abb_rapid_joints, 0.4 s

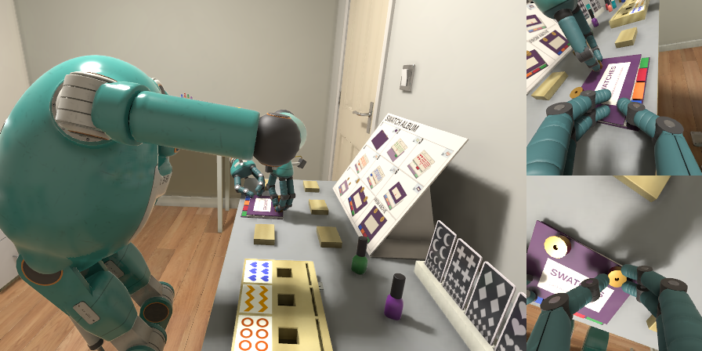R joints 98 37 -73 98 -98 89 -31, 457 -11 31, -1 -2 -100, 39 -92 1, 14, tips 0 -15 144, 12 17 146, -12 16 146. L joints 31 69 -34 125 -81 26 -160, 398 99 28, 27 -86 -43, -93 -10 -36, 7, tips 0 12 145, 12 -12 146, -12 -12 147. Torso joints 420. Base. Camera 294 -836 388, 13 94 -31, 99 -13 3
T_ROB_R: MoveAbsJ [98.2,36.6,-72.8,97.8,-97.8,89.3,-31.0], vmax, fine, tool0;
T_ROB_R: g_MoveTo 14.0;
T_ROB_R: Set_thumb [0.0,-14.6,144.0];
T_ROB_R: Set_index [11.5,16.6,146.3];
T_ROB_R: Set_middle [-11.5,16.5,146.2];
T_ROB_L: MoveAbsJ [31.0,69.4,-34.3,125.4,-81.0,25.8,-160.3], vmax, fine, tool0;
T_ROB_L: g_MoveTo 7.1;
T_ROB_L: Set_thumb [0.0,12.1,145.4];
T_ROB_L: Set_index [11.5,-11.8,146.1];
T_ROB_L: Set_middle [-11.5,-12.3,146.8];
Set_torso [419.8];
Set_base [0.0,0.0,0.0];

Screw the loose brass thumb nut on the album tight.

T_ROB_R: MoveAbsJ [96.9,36.1,-71.1,97.6,-99.0,90.8,6.7], vmax, fine, tool0;
T_ROB_R: g_MoveTo 0.0;
T_ROB_R: Set_thumb [0.0,-2.9,139.0];
T_ROB_R: Set_index [11.5,4.3,141.8];
T_ROB_R: Set_middle [-11.5,4.9,141.8];
T_ROB_L: MoveAbsJ [31.1,69.1,-35.1,124.8,-81.8,26.1,-160.0], vmax, fine, tool0;
T_ROB_L: g_MoveTo 13.8;
T_ROB_L: Set_thumb [0.0,19.5,148.2];
T_ROB_L: Set_index [11.5,-12.0,146.7];
T_ROB_L: Set_middle [-11.5,-10.7,146.5];
Set_base [0.0,-0.1,0.0];
